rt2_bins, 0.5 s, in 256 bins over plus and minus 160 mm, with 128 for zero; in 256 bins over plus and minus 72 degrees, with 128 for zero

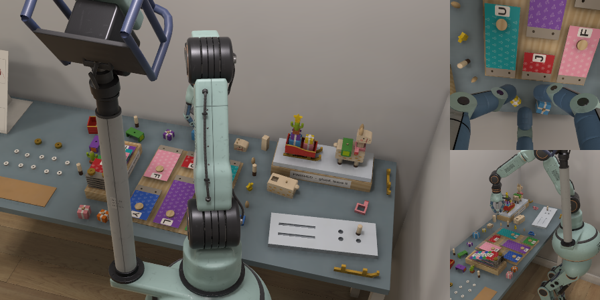R 433 160 225, -1 -1 -100, 45 89 -1, 22, tips 0 -20 147, 16 10 147, -16 9 147. Base. Camera -798 -230 1354, 69 18 -70, 24 -97 -1

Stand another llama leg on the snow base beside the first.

0 102 232 104 127 128 105 215 128 128 128 128 128 128 128 128 128 128 128 128
